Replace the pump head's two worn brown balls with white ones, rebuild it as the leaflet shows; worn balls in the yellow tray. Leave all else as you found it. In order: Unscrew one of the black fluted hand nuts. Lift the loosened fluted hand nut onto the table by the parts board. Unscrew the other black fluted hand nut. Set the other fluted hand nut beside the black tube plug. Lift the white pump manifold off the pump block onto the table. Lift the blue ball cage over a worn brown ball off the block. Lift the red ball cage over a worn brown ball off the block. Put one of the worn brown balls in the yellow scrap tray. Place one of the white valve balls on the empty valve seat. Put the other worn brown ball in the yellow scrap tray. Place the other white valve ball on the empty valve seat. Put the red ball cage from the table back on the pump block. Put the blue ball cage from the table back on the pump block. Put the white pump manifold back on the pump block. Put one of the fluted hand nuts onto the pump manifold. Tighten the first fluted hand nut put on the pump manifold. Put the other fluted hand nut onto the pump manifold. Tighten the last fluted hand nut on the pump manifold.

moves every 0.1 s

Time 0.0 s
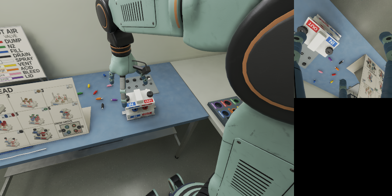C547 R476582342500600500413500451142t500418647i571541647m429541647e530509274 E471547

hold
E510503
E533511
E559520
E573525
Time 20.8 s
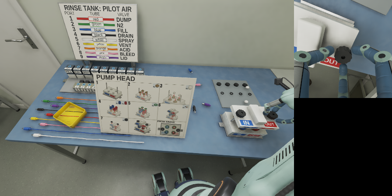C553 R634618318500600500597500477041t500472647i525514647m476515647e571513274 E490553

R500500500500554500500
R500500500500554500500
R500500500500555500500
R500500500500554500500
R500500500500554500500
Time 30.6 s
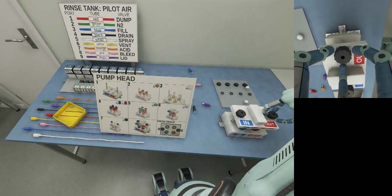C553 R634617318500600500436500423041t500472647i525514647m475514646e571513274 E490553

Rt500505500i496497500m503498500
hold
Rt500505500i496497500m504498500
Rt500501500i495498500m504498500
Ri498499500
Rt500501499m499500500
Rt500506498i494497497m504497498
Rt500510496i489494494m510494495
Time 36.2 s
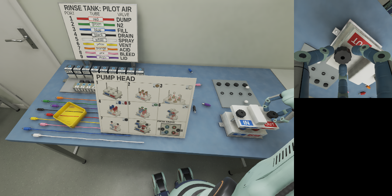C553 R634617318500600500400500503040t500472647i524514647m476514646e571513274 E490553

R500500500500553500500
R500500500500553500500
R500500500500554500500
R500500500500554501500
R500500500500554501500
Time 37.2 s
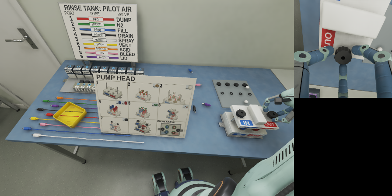C553 R634617318501600500546500589041t500472647i524514647m475515647e571513274 E490553

R500500500500554501500
R500501500500554500500
R500501500500554500500
R500500500500554500500
R500500500500554500500
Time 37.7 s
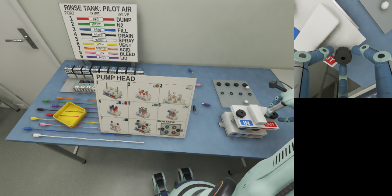C553 R634618318500600500600500509041t500472647i524514647m475515647e571513274 E490553

R500500500500555500500
R500500500500554500500
R500500500500553500500
R500500500500554500500
R500500500500554500500
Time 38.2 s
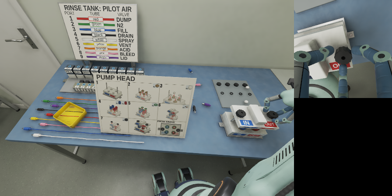C553 R634618319500600500559500419041t500472647i524514647m475515647e571513274 E490553

R500500500500553500500
R500500500500554500500
R500500500500554500500
R500500500500552500500
R500500500500544500500
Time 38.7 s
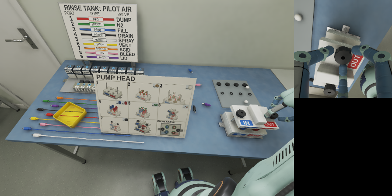C553 R634618318500600500473500404041t500472647i524514647m475515647e571513274 E490553

R500500500500532500500
R500500500500518500500
hold
R499500500500501500500m500499499
hold
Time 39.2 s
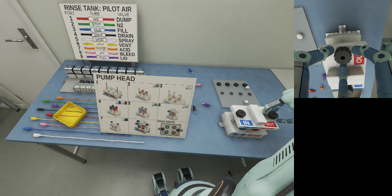C553 R634618318500600500437500422040t500472647i524514647m476514647e571513274 E490553

hold
Rt500505500i496498500m504498500
Rm503498501
Rt500505500i496498500
Rt500500499i495498500m504498500
Ri499500500m505497500
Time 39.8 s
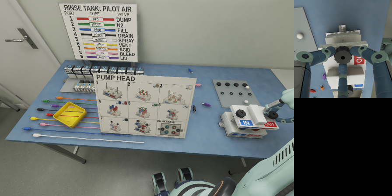C553 R634618318500600500437500422033t500474646i521512647m480511647e571513274 E490553

Rm505497500
Rt500504499i496497498m504498498
Rt500508498i491494496m507496496
R501500500500498500500t500508498i490494496m508496496
R501500500500487500500t500508497i489494495m509495495
R500500500500475500500
R500500500500461500500i491493496
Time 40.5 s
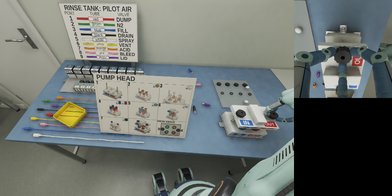C553 R634618318500600500453500412030t500476646i520512646m480510646e571513274 E490553

R500500500500451499500t500507498i491492496m510496496
R500500500500447499500
R500500500500446500500t500509497i489491494m512494495
R500500500500446500500t500510496i487490493m513493494
R500500500500446500500i486490493
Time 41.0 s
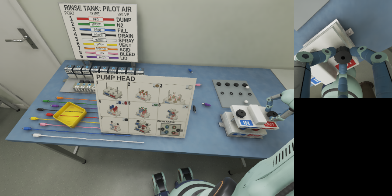C553 R634618318500600500547500412030t500477646i520512646m481511646e571513274 E490553

R500500501500447500500t500510496
R500500501500446500500
R500500500500446500500m514493493
R500500500500446500500
R499500501500446500500
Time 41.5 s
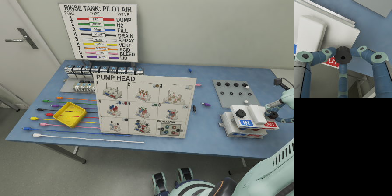C553 R634618318500600500600500492029t500477646i520512646m481511646e571513274 E490553

R499499501500446500500
R499499501500446500500
R499500500500447500500
R499500500500446500500
R499499500500446500500
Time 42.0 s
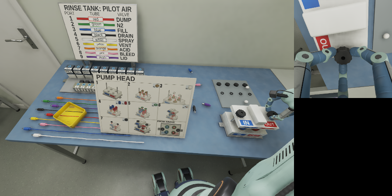C553 R634618318500600500560500580029t500477646i519512646m481511646e571513274 E490553

R499499500500445499500
R499500500500445499500i487489493
R499500500500446500500
R499499500500447500500
R499499500500446500500
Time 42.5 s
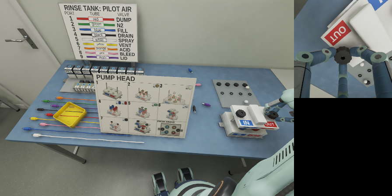C553 R634617319500600500463500593029t500477646i520512646m481511646e571513274 E490553

R499500500500445500500
R499500499500446500500
R499499499500446499500
R499499499500445499500
R500500499500448500500
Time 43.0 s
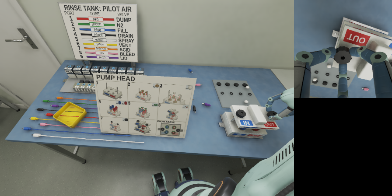C553 R634617318500600500402500518029t500476646i520511646m481511646e571513274 E490553

R500500500500456500500
R500499500500467500500
R500499499500482500500
R500500500500494500500
hold
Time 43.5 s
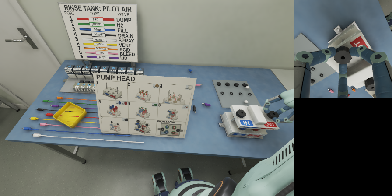C553 R634617318500600500405500468029t500476646i520511646m481511646e571513274 E490553

hold
Rt500505498i493495497m507496497
Rt500499500i499500500m500499500
Rt500498500i502501500m498501500
Rt500496500i503502500m497502500
hold
Rt500498500
Ri502501500m498501500
Rm498501500
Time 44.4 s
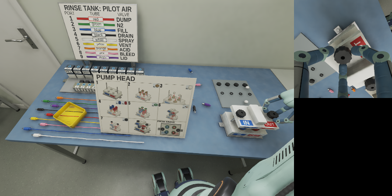C553 R634617319500600500405500468038t500472646i523513647m478513646e571513274 E490553

R500500500500507500500
R500500500500518500500
R500500500500532500500
R500500500500545500500
R500500500500552500500
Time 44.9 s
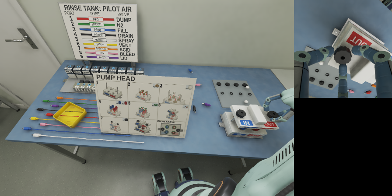C553 R634617319500600500401500512040t500472646i524514647m476514646e571513274 E490553

R500500500500554500500
R500500500500553501500
R500500500500554501500
R500500500500555500500
R500500500500554500500
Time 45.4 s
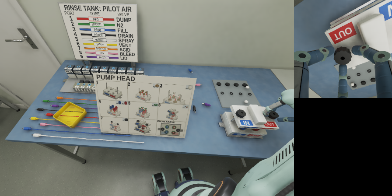C553 R634617319500600500459500591040t500472646i524514647m476514646e571513274 E490553

R500500500500553500500
R500500500500554500500
R500500500500554500500
R500500500500554501500
R500500500500554501500
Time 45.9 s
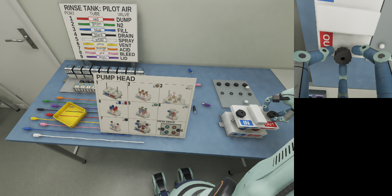C553 R634617319500600500555500583040t500472646i524514647m476514646e571513274 E490553

R500500500500554500500
R500501500500554500500
R500500500500555500500
R500500500500555500500
R500500500500553500500m499501500
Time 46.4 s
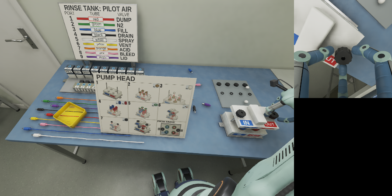C553 R634617319500600500600500496040t500472646i525514647m476514646e571513274 E490553

R500500500500553500500
R500500500500554500500
R500500500500554500500
R500500500500554500500
R500500500500554500500
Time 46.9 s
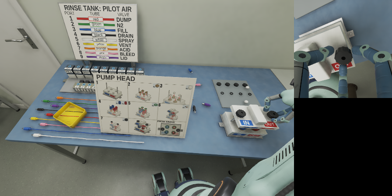C553 R634617319500600500550500413041t500472646i525514647m475515646e571513274 E490553

R500500500500554500500
R500500500500554500500
R500500500500553500500
R500501500500548500500
R500500500500539500500
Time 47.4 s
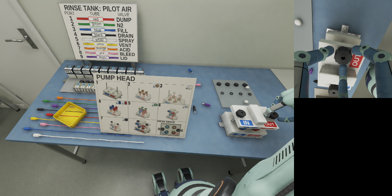C553 R634618319500600500456500410040t500472646i525514647m475515646e571513274 E490553

R500500500500526500500
hold
R500500500500503500500
hold
hold
